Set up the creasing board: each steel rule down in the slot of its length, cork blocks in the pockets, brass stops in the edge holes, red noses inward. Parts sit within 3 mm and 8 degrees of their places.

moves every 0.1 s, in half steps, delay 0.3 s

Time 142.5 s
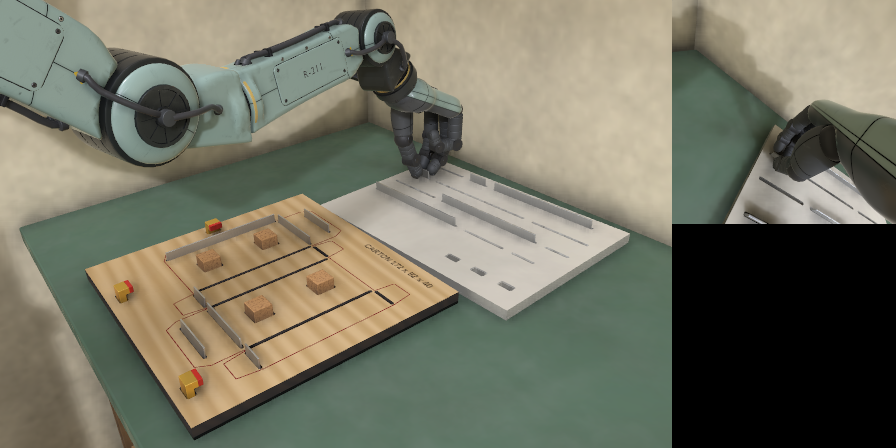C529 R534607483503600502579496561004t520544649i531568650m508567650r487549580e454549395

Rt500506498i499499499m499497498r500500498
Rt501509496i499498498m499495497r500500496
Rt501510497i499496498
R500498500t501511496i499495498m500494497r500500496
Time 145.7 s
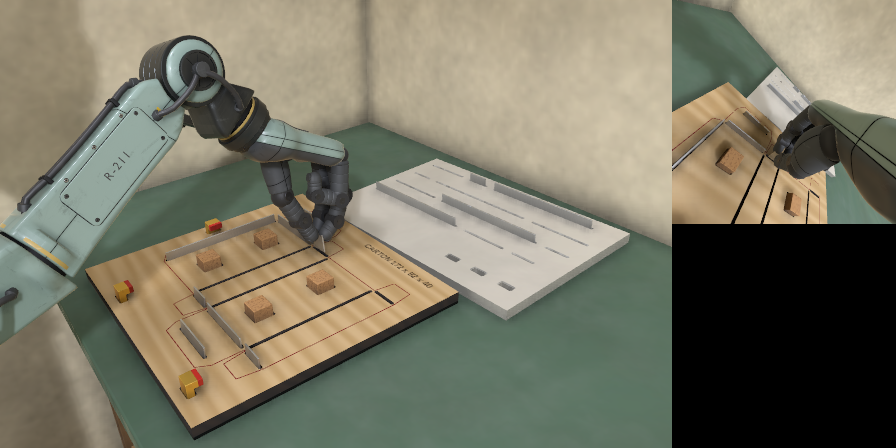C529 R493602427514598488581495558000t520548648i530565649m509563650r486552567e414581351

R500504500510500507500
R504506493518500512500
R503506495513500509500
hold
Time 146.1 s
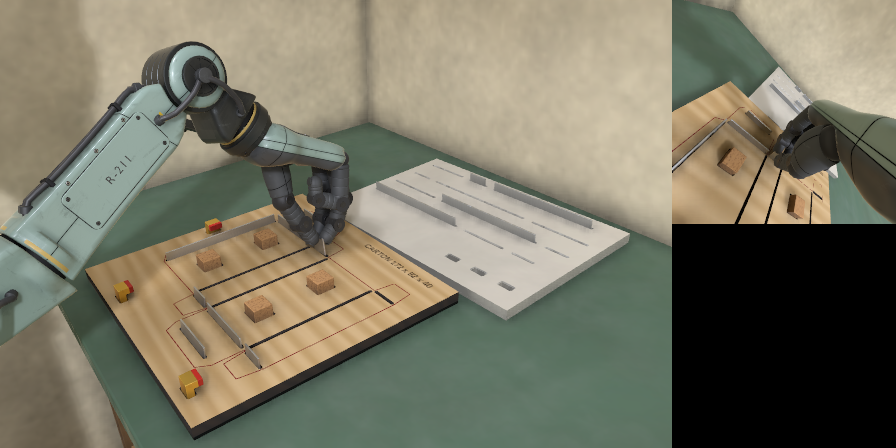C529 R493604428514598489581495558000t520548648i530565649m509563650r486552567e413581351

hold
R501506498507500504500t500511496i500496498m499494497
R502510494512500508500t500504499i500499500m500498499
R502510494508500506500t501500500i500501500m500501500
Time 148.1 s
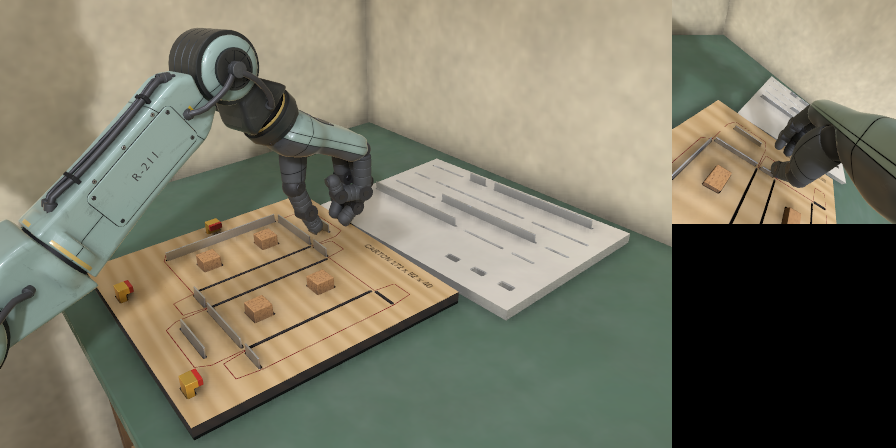C529 R499598431504600503582495557019t520536649i530574650m509574650r487549579e419580354

R583500563501498498500
R583500563
R583498563501498498500
R580498561
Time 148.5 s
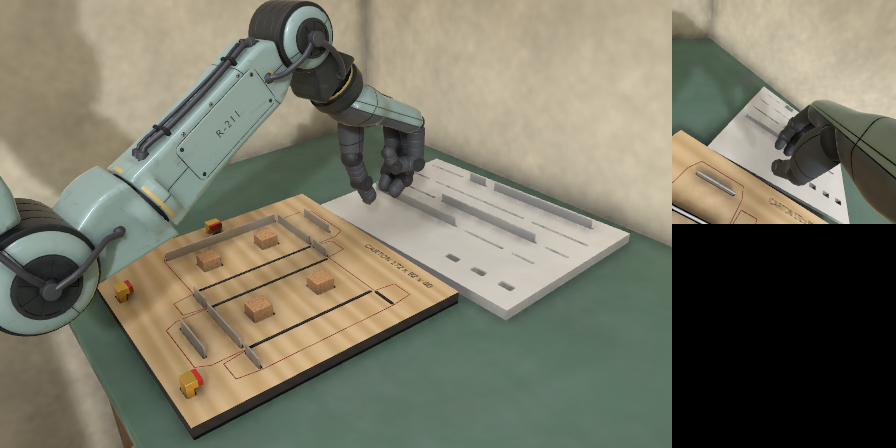C529 R517596445503600502581496559016t520538649i530574650m509574650r486548580e435573368

R573500556503498499500
R568500553
R562502547
R553508540
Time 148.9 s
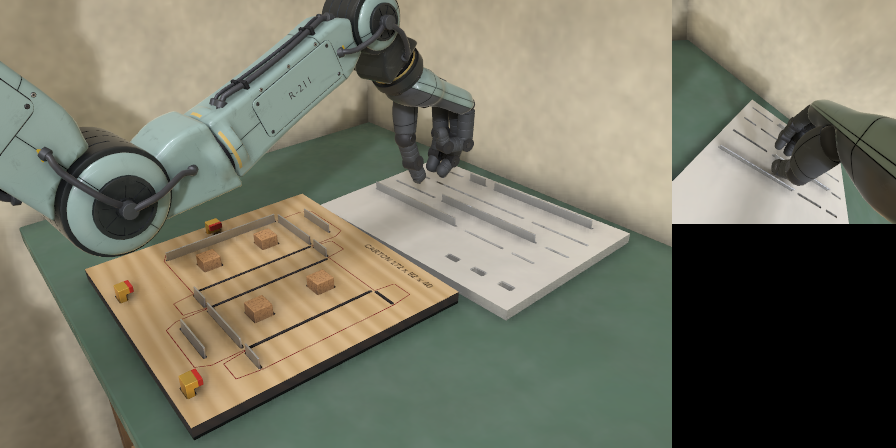C529 R535596458502600501580497560016t520538649i530574650m509574650r486548580e450561380

R544512535
R536516529501498498500
R524526518
R512528508
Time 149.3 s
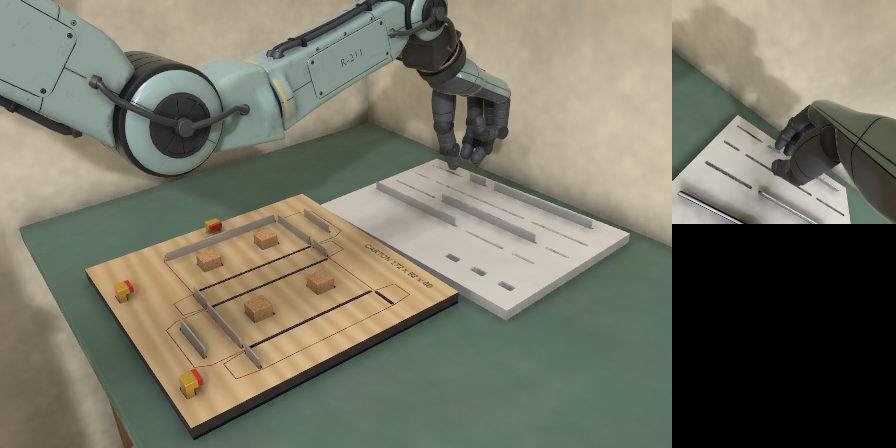C529 R549597469502600502580498561016t520538649i530574650m509574650r486548580e462547390

R503516502
hold
hold
hold
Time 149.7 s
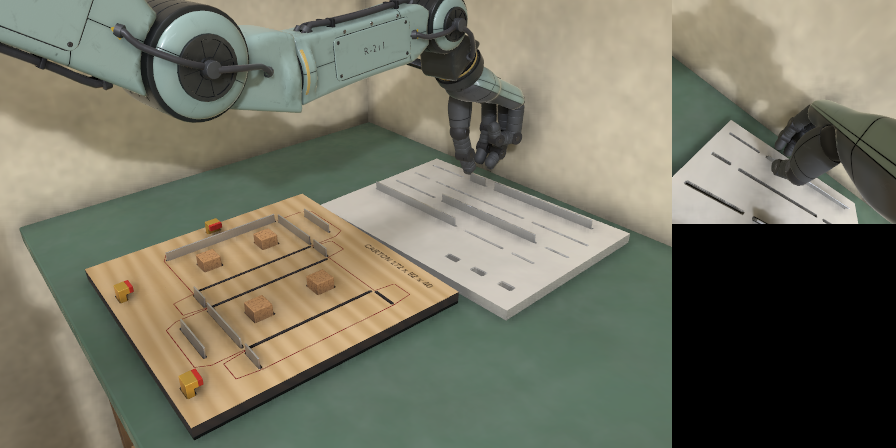C529 R554602473502600502579498561016t520538649i530574650m509574650r486548580e467538394

R500518500m500499500
R502532501t499504500i500497500m500496500
R500524500i500496500m500495500
R500508500501500498500t500505500m500495500
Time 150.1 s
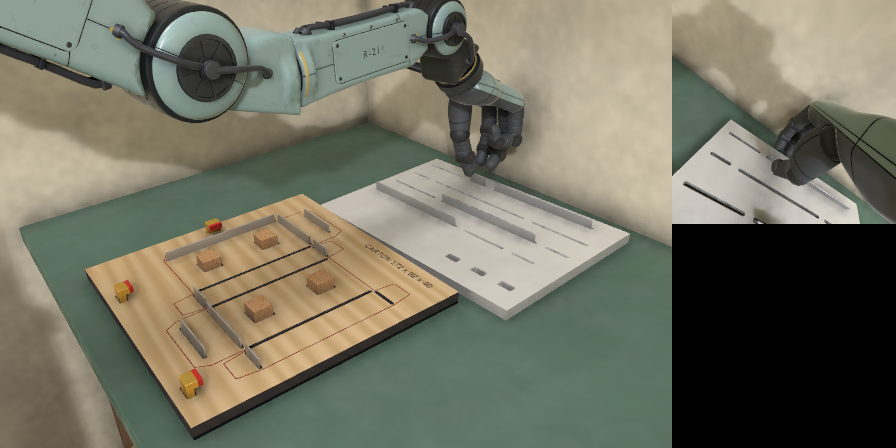C529 R554602473502600502579497561016t520538649i530574650m509574650r486548580e467538394

Rt500505500i500496500m500495500
Rt500505500i500496500m500495500
Rt500505500i500496500m500495500
Rt500505500i500495500m500496500
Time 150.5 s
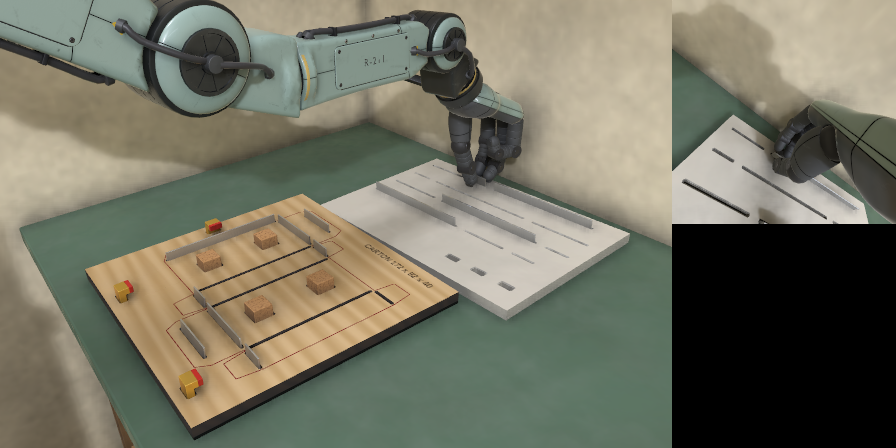C529 R555607474502600502579497561009t519542649i530571650m509569650r486548580e468537394

Rt500501500i500495500m499500500
Rt500502499i500497500m499498499
Rt500506498i500500499m499496498r500500499
Rt501510497i499499499m500494498r500500497
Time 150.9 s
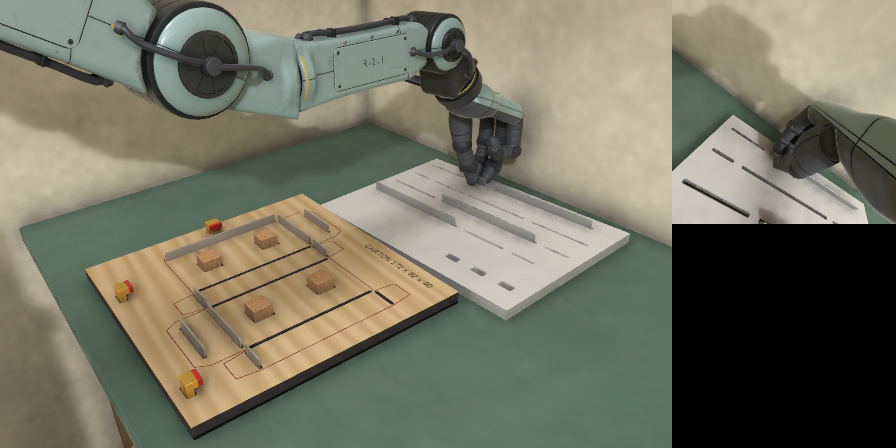C529 R554606474503600503579496561000t519546649i530566650m509564650r486548580e468537394

R500498500t501514496i499497498m500493497r500500496
R500482500t502517494i499494497m499491496
R499462497i499493497r500500497
R493448488498502499500m499490495r500500497
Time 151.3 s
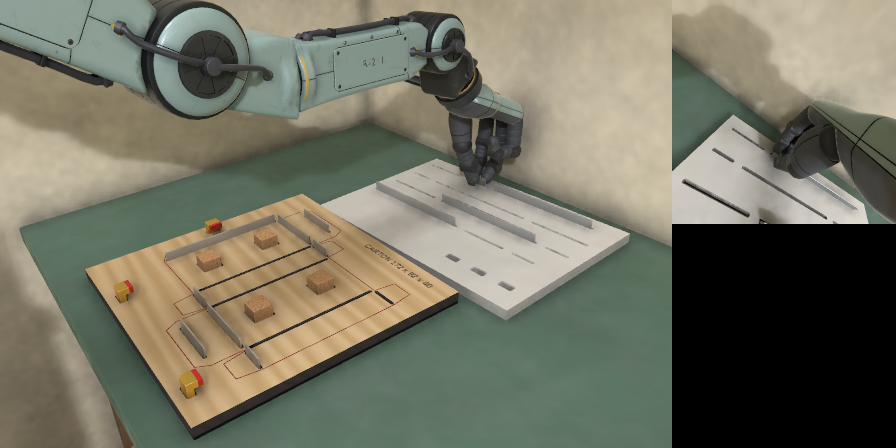C529 R554607474503600503579496561000t519547649i531565650m508564650r486549579e468537394

R487446477i498492497r500500497
R479454467497502498500r500501497
R472470452r500501497
R464486442497502498500
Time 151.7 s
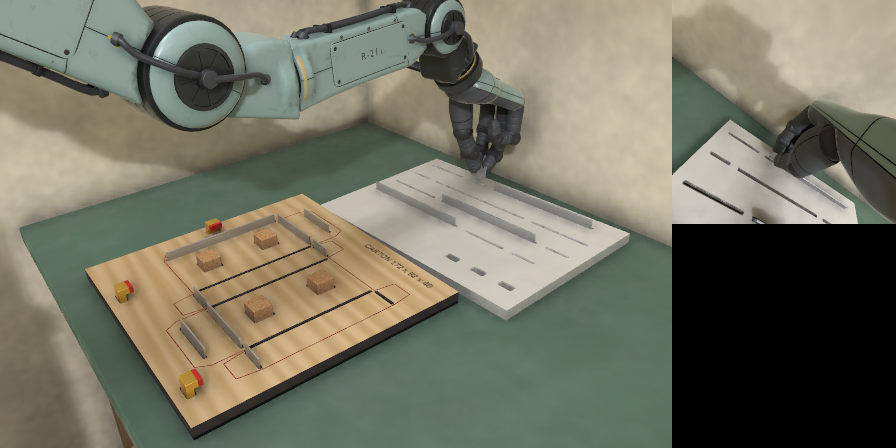C529 R554600472503600502579496561000t520548649i531565649m508564650r486549574e466541393

R460494434497502498500t501516494r500501497
R454496425494502498500
R449500418494502498500
R448502412494502498500r500501498
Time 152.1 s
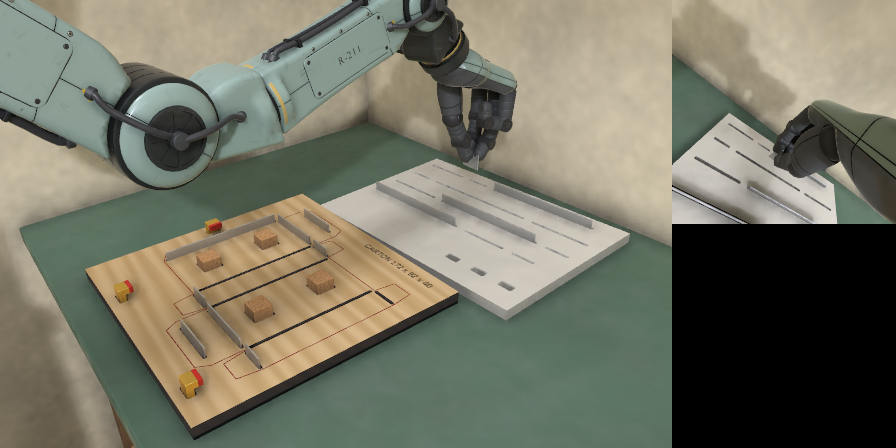C529 R548592462506600501580495560000t520548649i530565649m509563650r486550571e459553385

R448502409494504498500
R445502410494504498500
R443502409494502498500
R446502408494502498500
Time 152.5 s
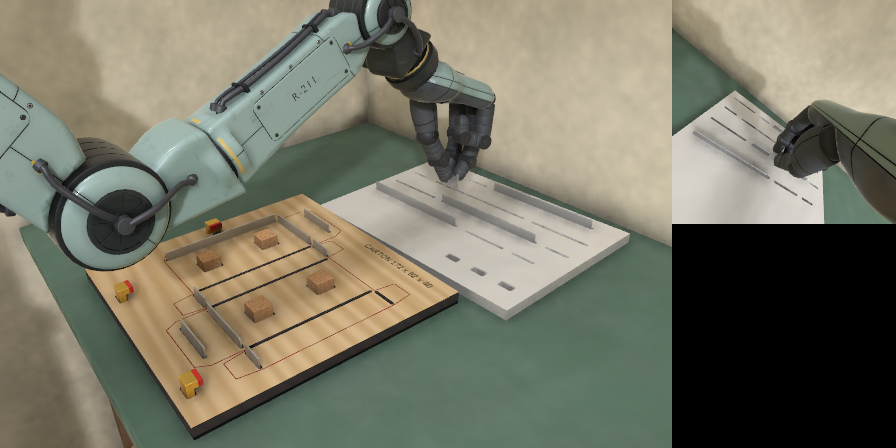C529 R537592444509600498581494559000t520548648i530565649m509563650r486551568e448566374

R446502408494504498500
R443504409494504498500
R445508413492504497500
R453524423
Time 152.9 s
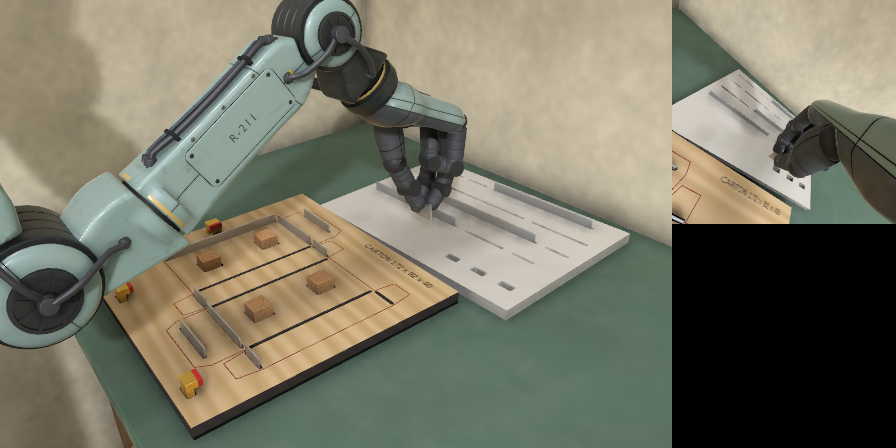C529 R526592424512599495582494557000t520548648i530565649m509564650r486551567e434575361

R465538438494502498500
R482544466
R496536492
R502520501
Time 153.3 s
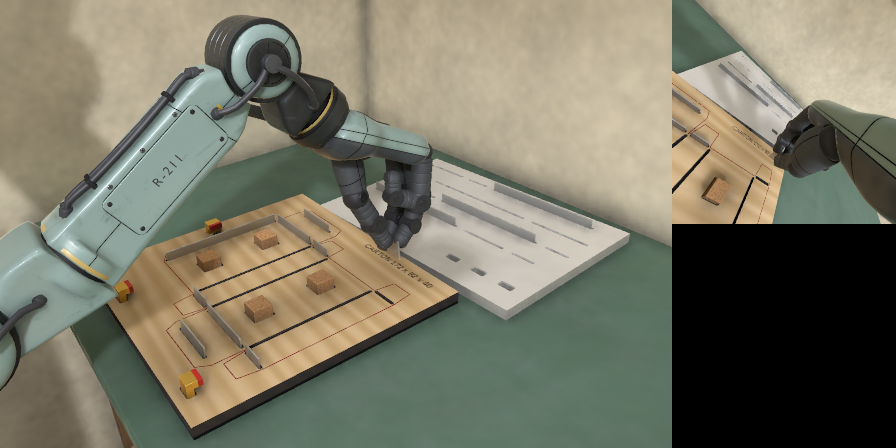C529 R514594405514599491583493555000t520548648i530565649m509563650r486551567e420581349

hold
R498500499
hold
hold
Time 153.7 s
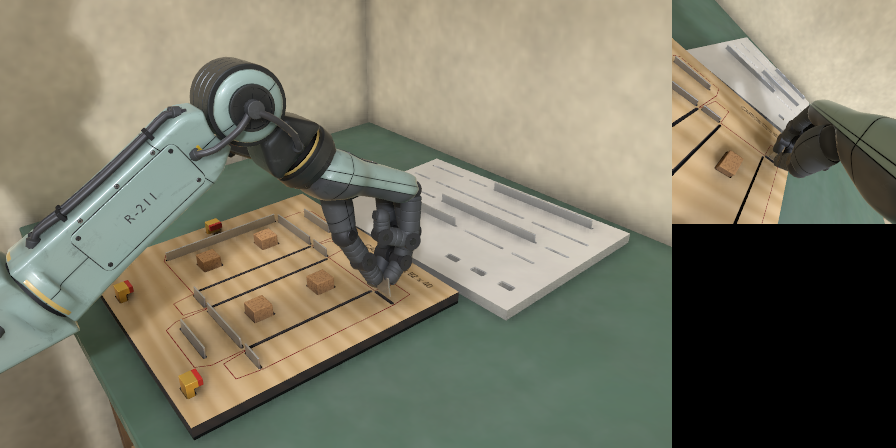C529 R512602400514598489584494555000t520548648i530565649m509563650r486551567e414582346

R501504503500496500500
R502508504499492502500
R502510501
R502508501i499493498m498490495
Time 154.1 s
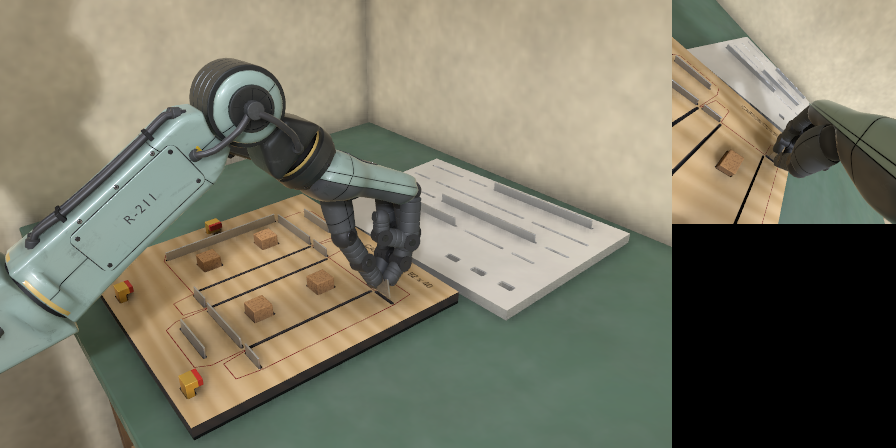C529 R512602400514598489584494555000t520548648i530565649m509563650r486551567e414582345

R499506504
R497504505502500501500
R500506500510500507500
R504506493517500511500
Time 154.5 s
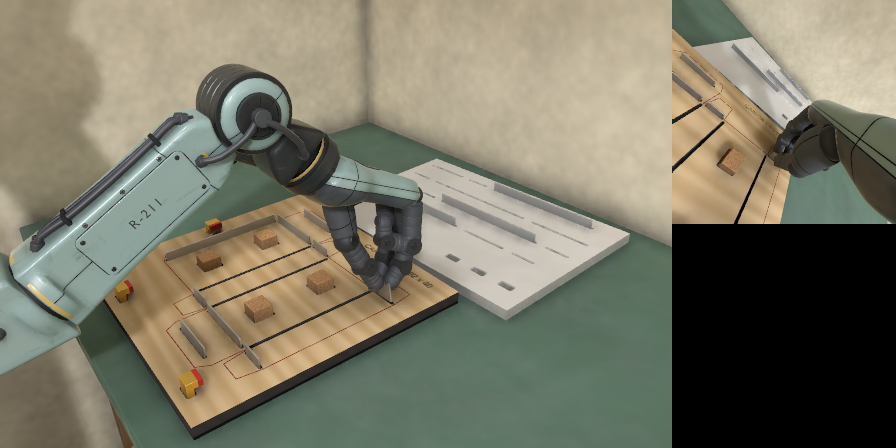C529 R512604401514598489582495558000t520548648i531565650m508563650r486551567e414582346

R503506495512500508500
hold
hold
hold
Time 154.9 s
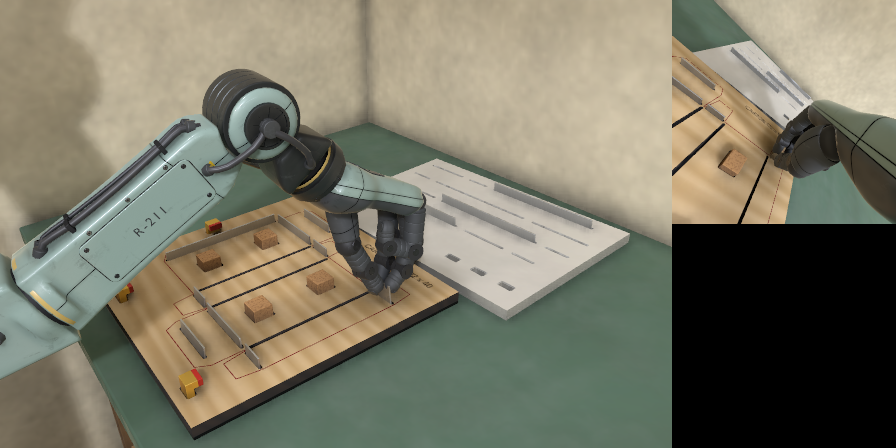C529 R512604401509599495582495557000t519548649i531565650m508563650r486551567e415582345

R499506497507500504500t500508498i499497499m500495498
R502510494513500509500t501500500i500499500m500499500
R503510495t500499500i500501500m500501500
hold
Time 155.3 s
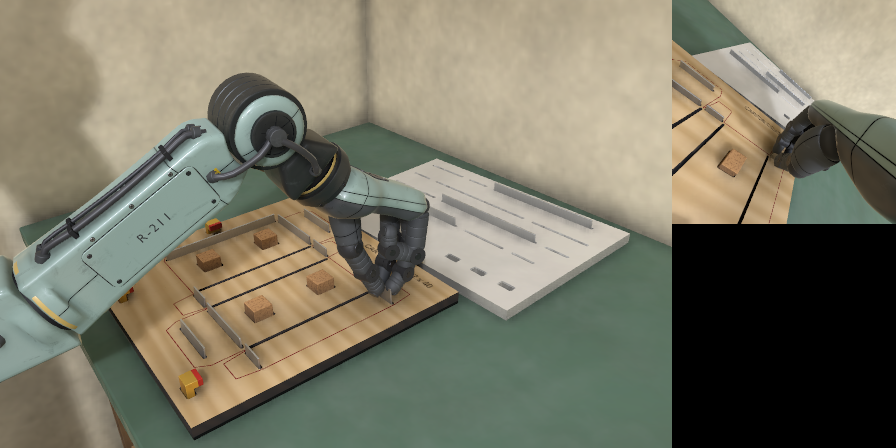C529 R512605401509600497582495557000t519548649i531564650m508563650r486551567e415582345

Rt500500499i500502500m500501500
R501504498t500499500m500501500
Rt500495500i500505500m500505500r500500501
Rt500491500i500508500m500511499r500498506
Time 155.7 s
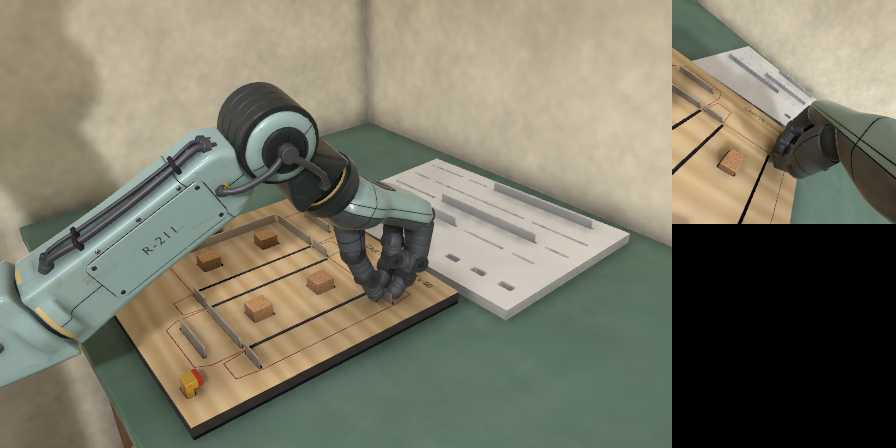C529 R513606400505600503582495557000t519546649i531565650m508565650r486551567e415582344

Rt500489500i500506500m500508499
Rt500489500r500499506
R498498499t500491501r500499507
R498480499t500493501m500499500r500499506
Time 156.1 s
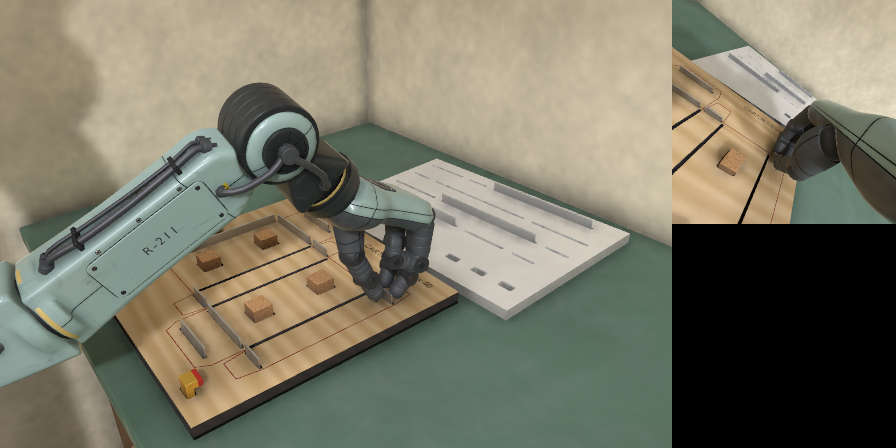C529 R513606400505600503582495557006t519545648i531570650m508570650r486551569e415582344

R508462506t500499501
R531454526t500504500r500500502
R553458543t500505500
R570476557499498502500t500504500
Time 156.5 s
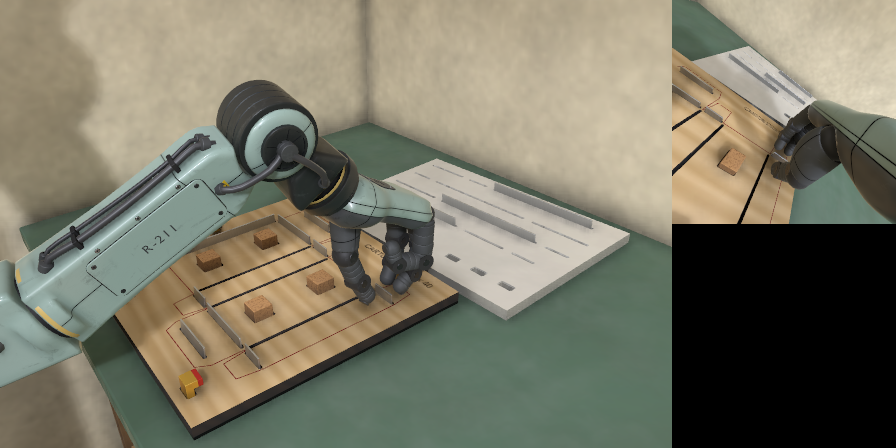C529 R512605400504600503582495557021t519534648i531573650m508574650r487548578e415582344

R578490567
R581496569500498500500
R581498569501498498500
R581498569501498498500
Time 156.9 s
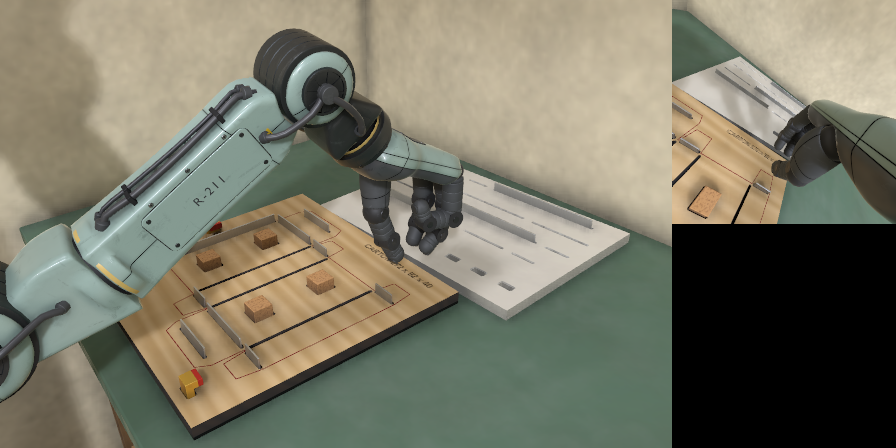C529 R523597409504600502582496557017t519537649i531573650m508574650r487548579e429578352

R581498566501498498500
R581500566501498498500
R576500563501498498500
R569498559
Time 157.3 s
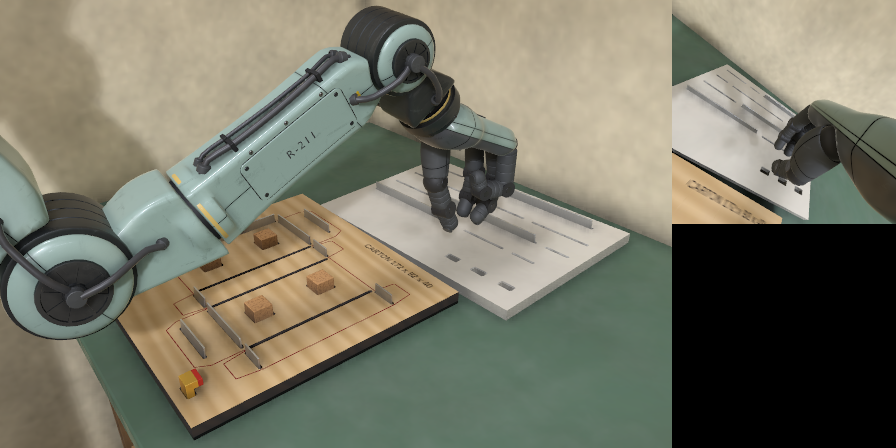C529 R541596424503600502581497559016t520538649i531573650m508574650r486548580e447570363

R564500555502498497500
R557502548
R548508540
R544512535
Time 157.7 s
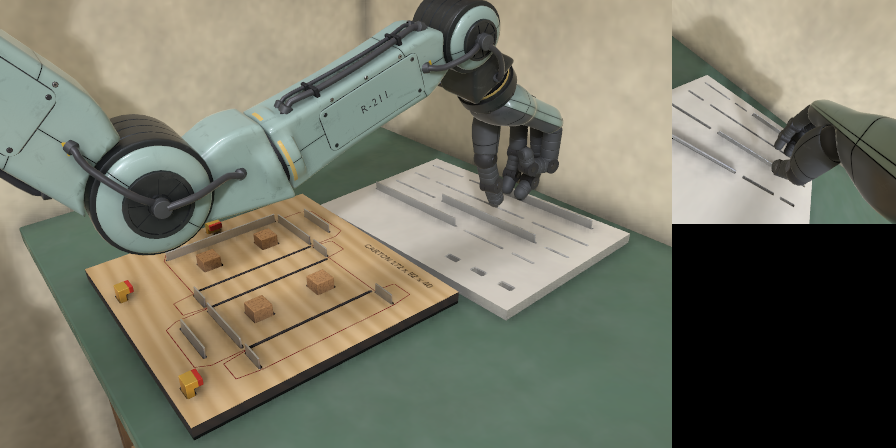C529 R557596438502600502580498560016t520538649i531573650m508574650r486548580e462557373

R538516530
R524524521501498498500
R510528509
R503518502
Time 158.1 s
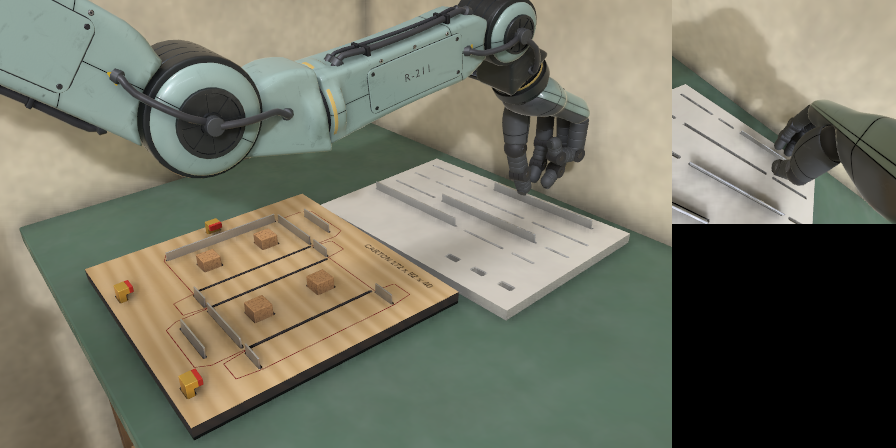C529 R569598448502600502579497561016t520538649i531573650m508574650r486548580e473543380

hold
hold
hold
R500518500t500502500i500498500m500498500
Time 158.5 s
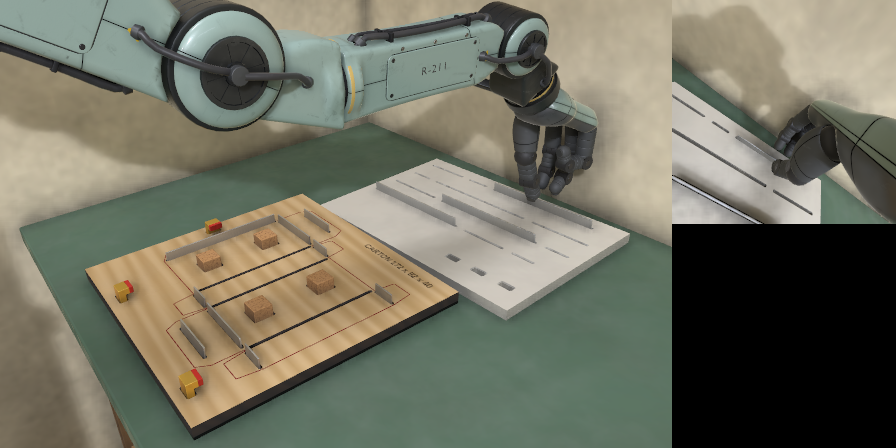C529 R572602451502600502579497561016t520538649i531573650m508574650r486548580e477536383

R501532498t500505500i500495500m500496500
R503522499t500505500m500495500
R502506501t500505500i500495500m500495500
Rt500505500i500495500m500495500
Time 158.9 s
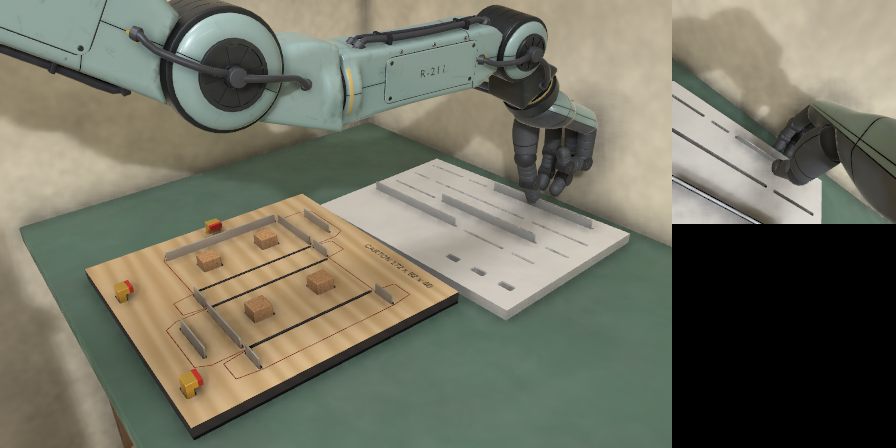C529 R572604451503600502579497561016t520538649i531573650m508573650r486548580e477536383

Rt500505500i500495500m500495500
Rt500505500i500495500m500495500
Rt500502500i500499500m500500499
Rt500505498i499498499m500499499r500500499
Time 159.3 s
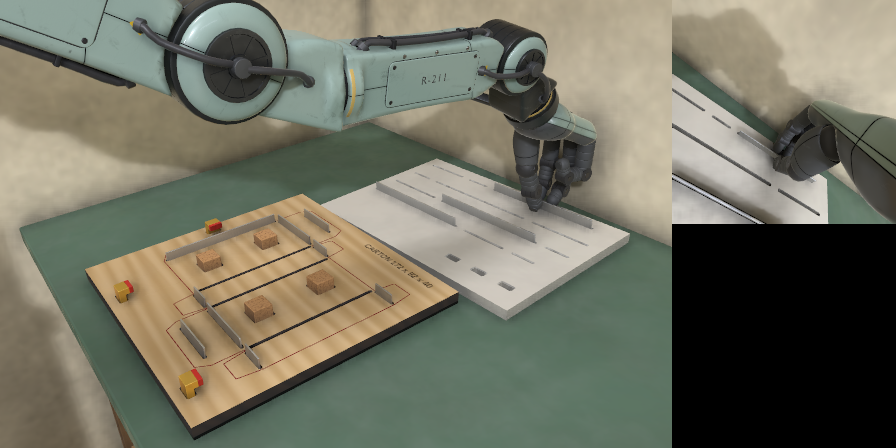C529 R572607451503600502579496561004t520544649i531567650m508567650r487548580e477535383

Rt501509496i499497498m500498498r500500497
Rt501510496i499495498m500496498r500500496
Ri499495498
R500496500t501511497i498494498m499495498r500500497
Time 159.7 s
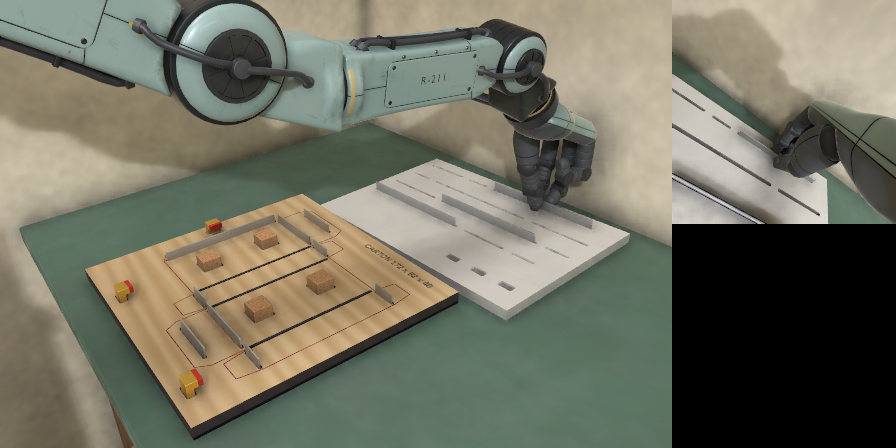C529 R572606451503600502579496561000t520546649i531565650m508565649r486548579e477535383

R500480500t501514495i498492497m499493497r500500497
R498462499t501515495r500500497
R488448497498492499500r500501497
R474440492498484499500i498492497r500501497
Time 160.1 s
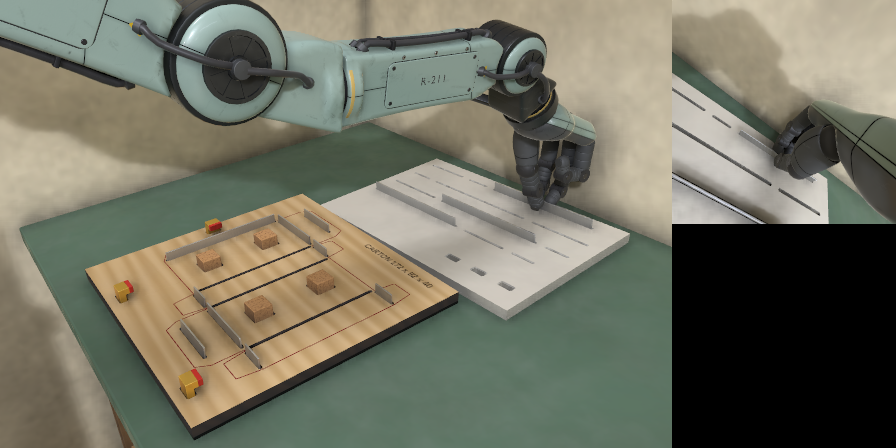C529 R572607451503600502579496561000t520548648i531564650m508565649r487549575e477535383

R457452485500478500500r500501497
R443472481500474500500r500501497
R443488481499474502500
R466494489499484502500
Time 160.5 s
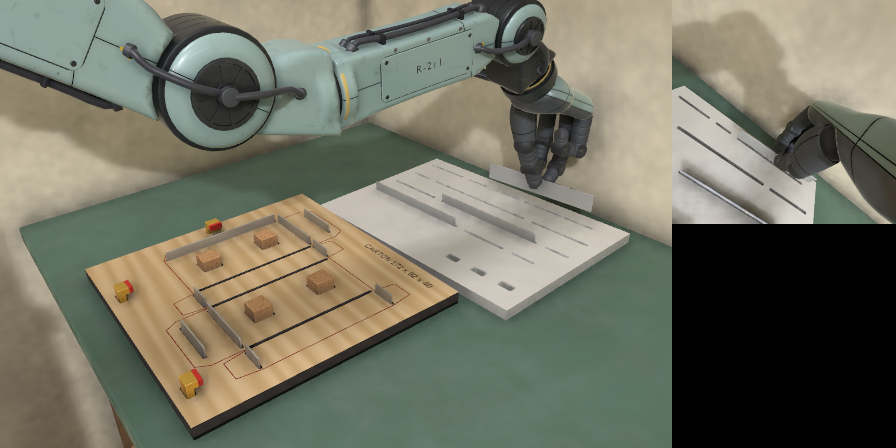C529 R570596450504600502575496566000t519548648i531564650m508564649r486549571e474541381

Rt502515495r500502498
hold
hold
hold
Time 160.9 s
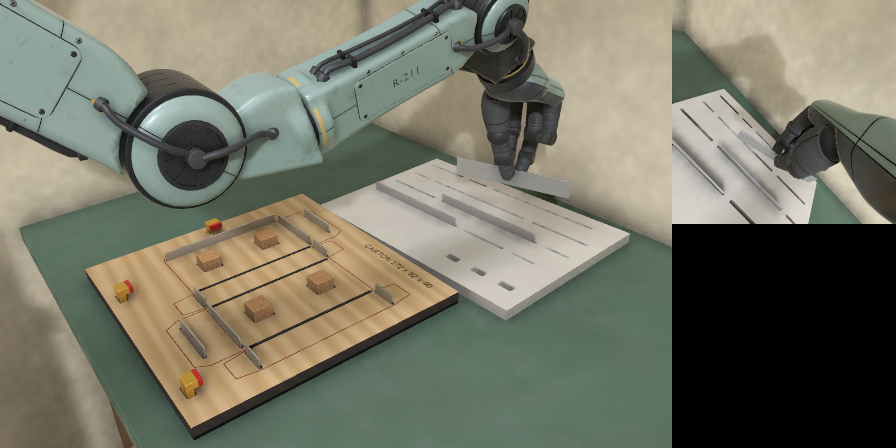C529 R559592446504600503563495577000t519548648i531564650m508564649r486550569e468550376

R498500499
R500502500e500492500
Re498484499
Re498480499
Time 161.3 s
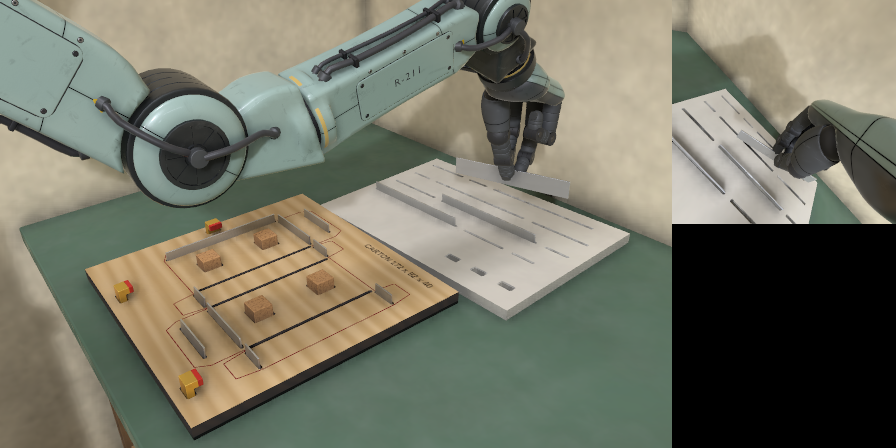C529 R559592446503600502563496577000t519548648i531564650m508564649r486552567e468550376

Re497478498
Re497474498
Re497470498
Re497468498
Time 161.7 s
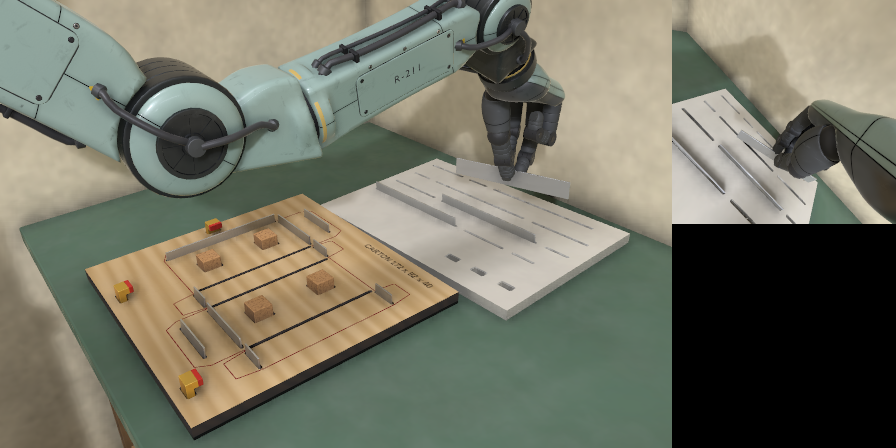C529 R559592447503600502563496577000t519548648i531564650m508564649r486552567e468547376

Re497464498
Re498462499
Re498462499
Re500462500
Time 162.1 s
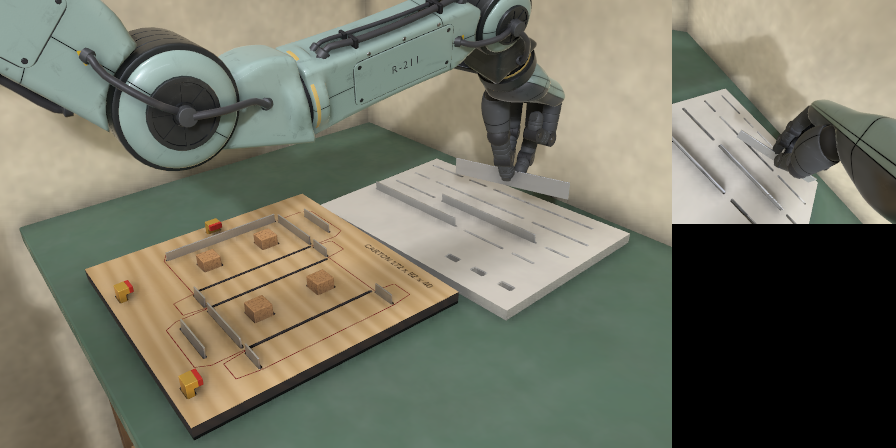C529 R559592446503600502563496577000t519548648i531564650m508564649r486552567e468540376

Re502460501
Re502458501
Re503456502
Re503454502
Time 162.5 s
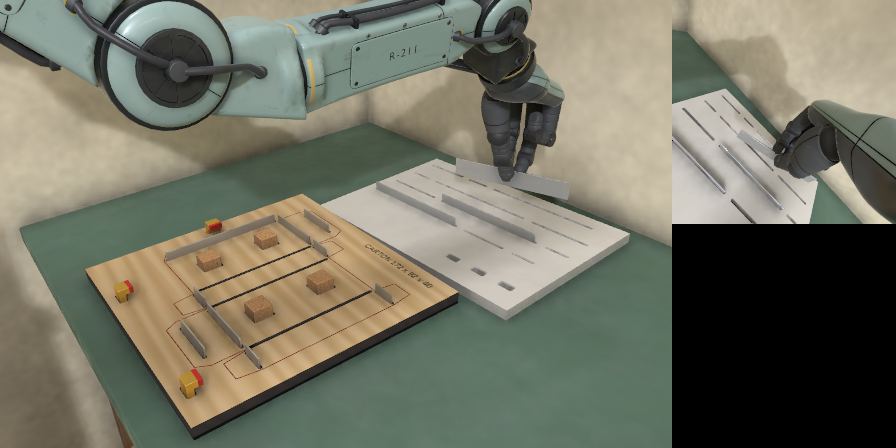C529 R559592446503600502563496577000t519548648i531564650m508564649r486552567e468532376

Re505456503
R500498500e505462503
Re505470503
Re503476502
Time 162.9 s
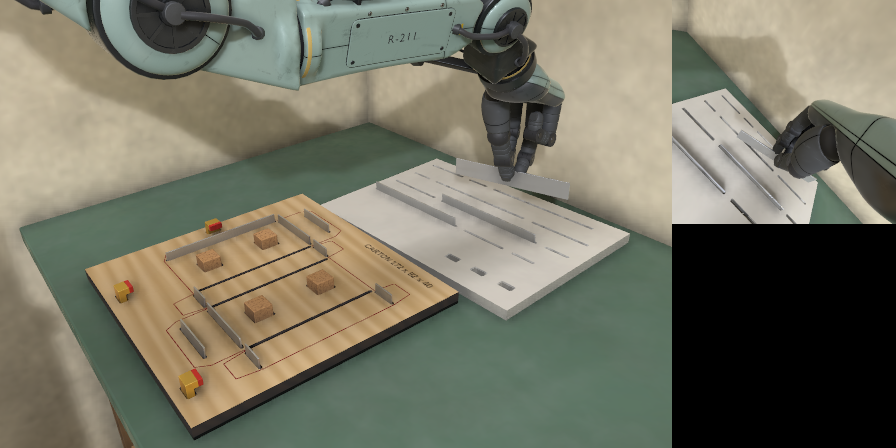C529 R559592446503600502563496577000t519548648i531564650m508564649r486552567e469521376

hold
R498498499e502490501
Re500492500
hold
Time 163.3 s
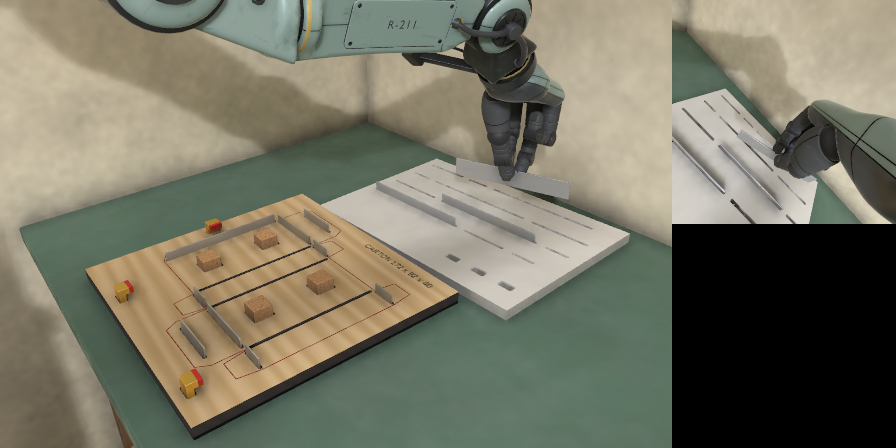C529 R559592446503600502563496577000t519548648i531564650m508564649r486552567e470514377

hold
hold
R484498494500492500500
R463498487500484500500
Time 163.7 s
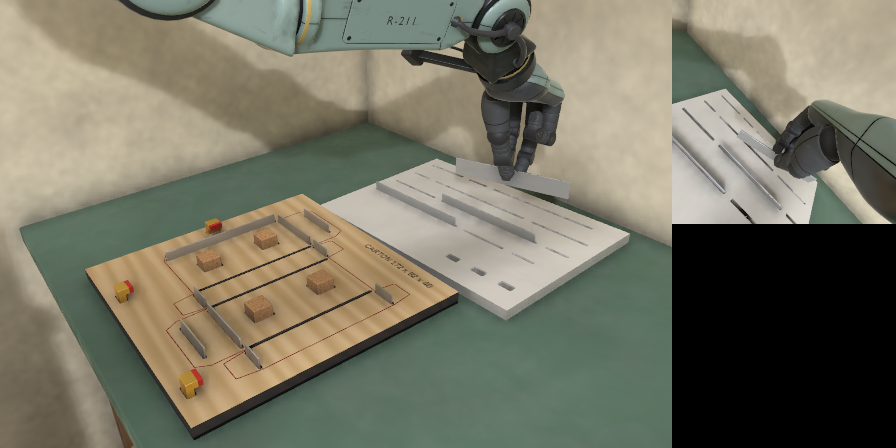C529 R559592446503600502563496577000t519548648i531564650m508564649r486552567e470512377

R441498480500478500500
R426496477500470500500
R419498474500466500500
R419500474500464500500
